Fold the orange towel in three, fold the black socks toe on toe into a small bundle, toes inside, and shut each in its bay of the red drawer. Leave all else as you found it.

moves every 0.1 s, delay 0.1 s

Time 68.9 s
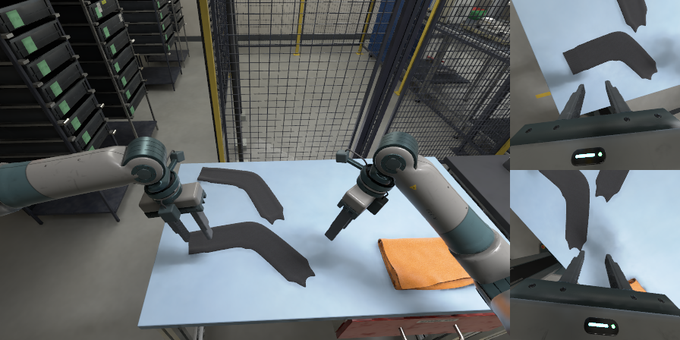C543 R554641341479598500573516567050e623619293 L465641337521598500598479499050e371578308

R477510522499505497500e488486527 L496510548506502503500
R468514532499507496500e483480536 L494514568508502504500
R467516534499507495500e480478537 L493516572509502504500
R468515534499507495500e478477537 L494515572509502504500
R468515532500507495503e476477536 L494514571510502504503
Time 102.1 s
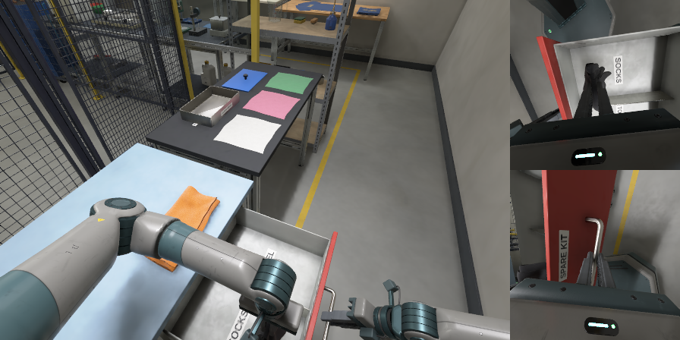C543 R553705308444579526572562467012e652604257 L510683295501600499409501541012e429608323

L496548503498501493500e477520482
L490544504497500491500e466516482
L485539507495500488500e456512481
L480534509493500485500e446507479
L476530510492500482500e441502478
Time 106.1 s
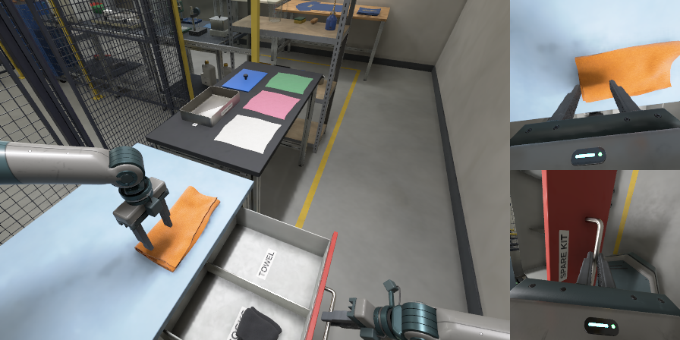C543 R553705307444579526572561467012e653604257 L433656347500600500542500591070e365554308

hold
hold
L501500499
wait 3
L499509500
L500520500
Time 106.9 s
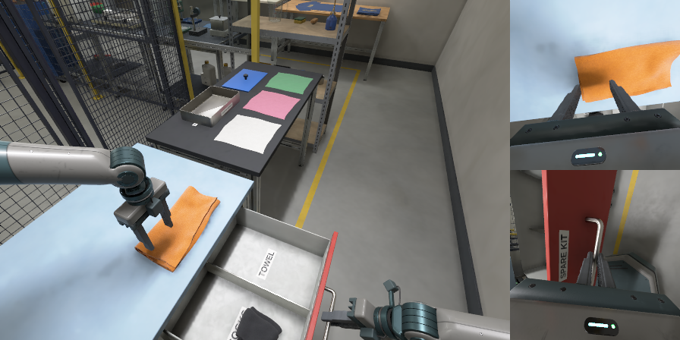C543 R553705307444579526572561467012e653604257 L433656347500600500542500591070e366554308

L500529500
L500530501
L500530501
L500528501500500500482
L500519501
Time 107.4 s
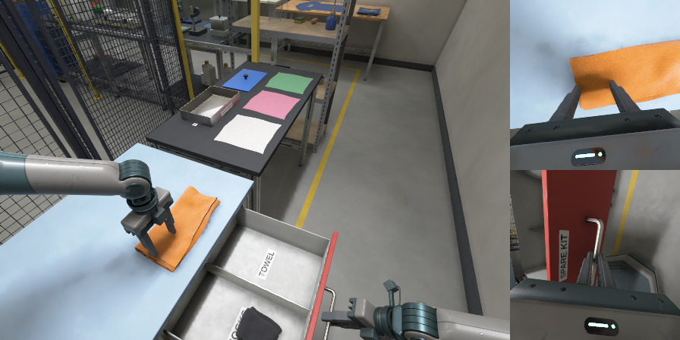C543 R553705307444579526572561467012e653604257 L433667348500600500542500591070e368561310

L501509502501500500490
L501504503501500500490
L501505503500500500490
L501505503500500500490
L501505503500500500490
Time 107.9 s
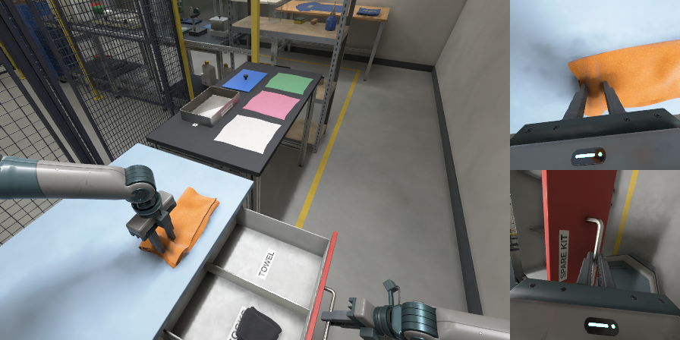C543 R553705308444579526572562467012e653604258 L434671349500600500542500591038e369563311

L501505503500500500490
L500504503500500500490
L500504502500500500490
L500504501500500499490
L500504500501500499490
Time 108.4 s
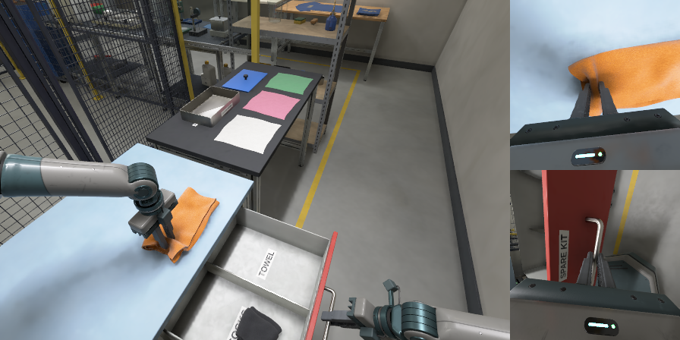C543 R553705308444579526572562467012e653604258 L434671351499600499542501591018e370563312

L499504500501500499491
L499504499501500500492
L499504499500500500492
L499504499500500500492
hold
L500500500
L504482503e503487504
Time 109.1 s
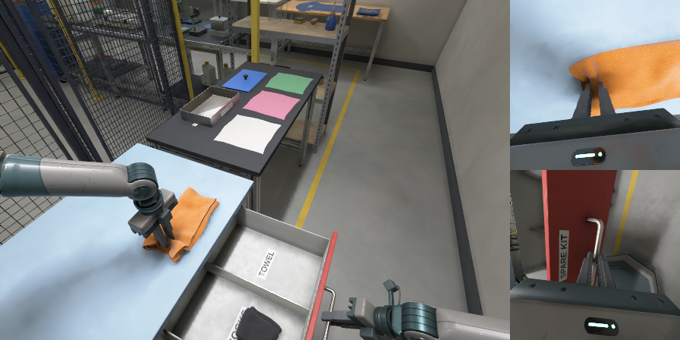C543 R553705308444579526572562467012e653604258 L434671351500600500542500591016e370563312

L508460506
L512440509
L512433508
L513433508500499500500e504464503
L514435509499498500500e508464505
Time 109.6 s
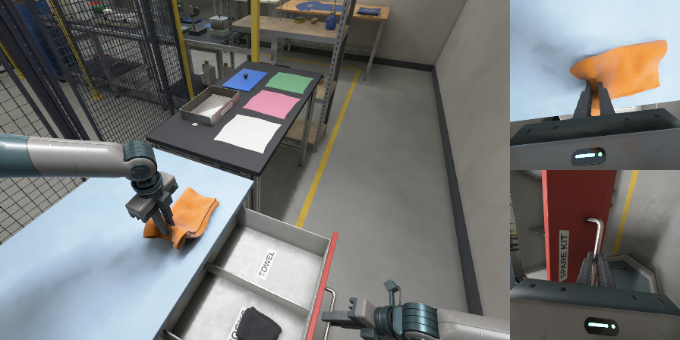C543 R553705307444579526572561467012e653604257 L438654353500600500542499591015e370553312

L518438510499494500500e513466508
L523443510499489500500e518470511
L530448511500482500500
L536453511500476500500
L543459512500469500500
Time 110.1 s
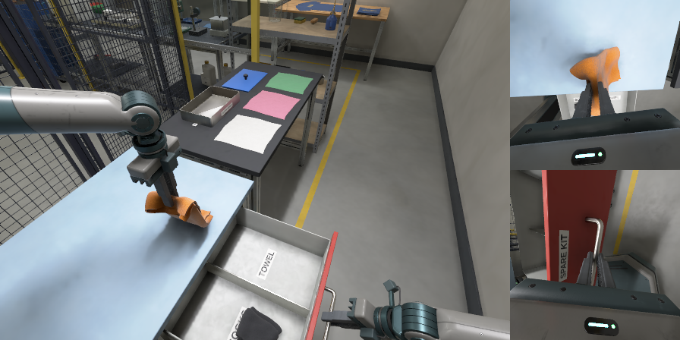C543 R553705307444579526572561467012e653604257 L446628358500600500531500595015e376539315

L548464511500463500500e542477522
L552471509500459500500e547478523
L555476507500458500500e550480522
L557484503500458500500e551485521
L559491500501458500500e553488519
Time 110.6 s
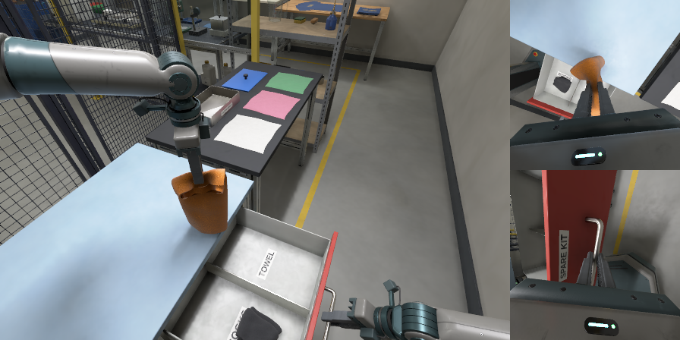C543 R553705307444579526572561467012e653604257 L468613363500600500476500597015e393529325

L561498496501458499500e554492518
L561504494501458499500e555495516
L557510492500461499500e552500514
L550518492500465499500e548505512
L537529493500473499500
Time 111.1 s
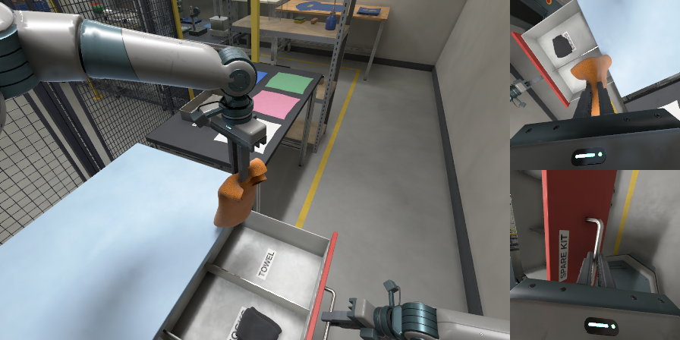C543 R553705307444579526572561467012e653604257 L494612362500600500424500565014e417524332

L525539495500482499500
L512550497500490499500
L504556498
L500559498e509535507
L499557499501500500500
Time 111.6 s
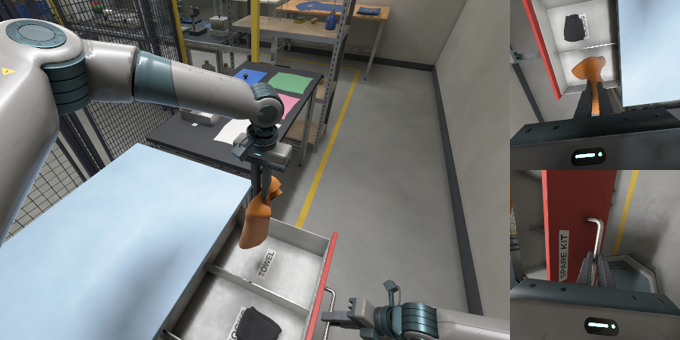C543 R553705307444579526572562467012e652604257 L505630360500600499409500542013e428534336

L500539499
hold
L499503499
hold
hold
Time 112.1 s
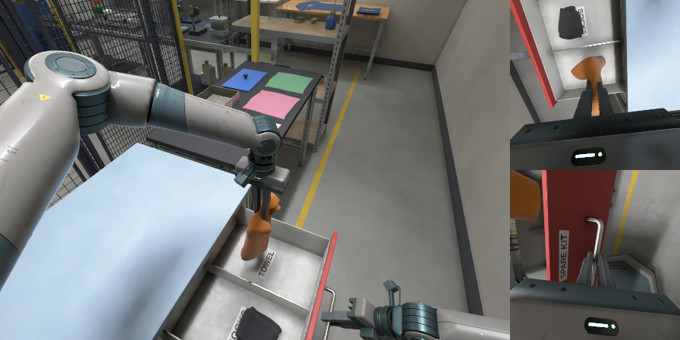C543 R553705307444579526572562467012e653604257 L506646360500600500409500542013e431543338

hold
hold
hold
L499498499
hold
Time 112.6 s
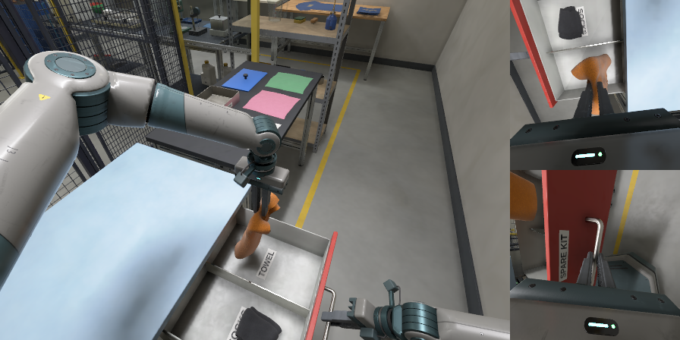C543 R553705307444579526572562467012e653604257 L505646360500600500409500542013e431543338

hold
hold
hold
hold
hold
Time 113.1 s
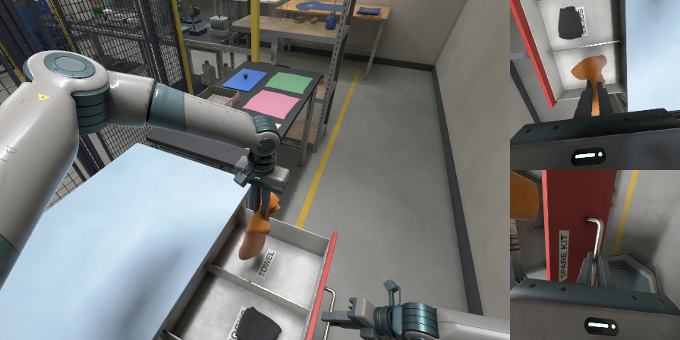C543 R553705307444579526572562467012e653604257 L505646360500600500409500542013e431543338

hold
hold
hold
hold
hold
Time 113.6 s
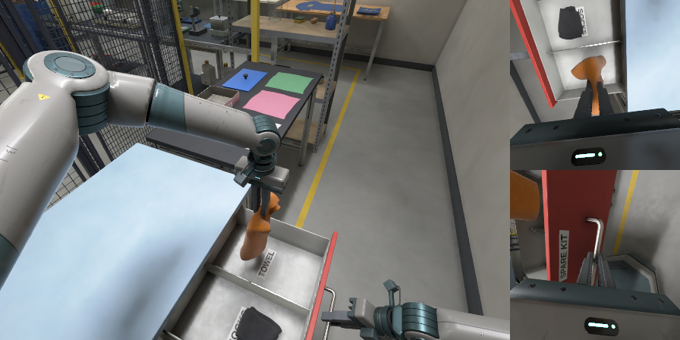C543 R553705307444579526572562467012e653604257 L505646360500600500409500542013e431543338

hold
hold
hold
hold
hold
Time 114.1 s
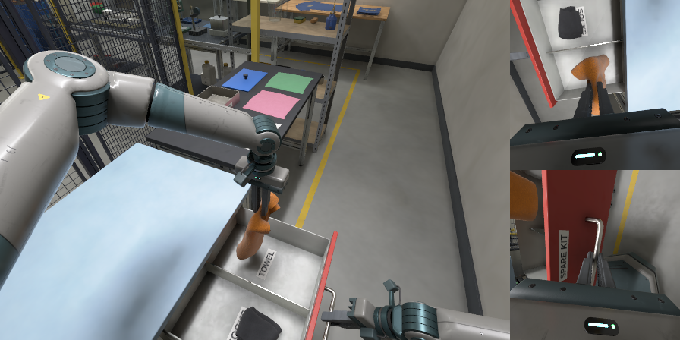C543 R553705307444579526572562467012e653604257 L505646360500600500409500542013e431543338

hold
hold
hold
hold
hold
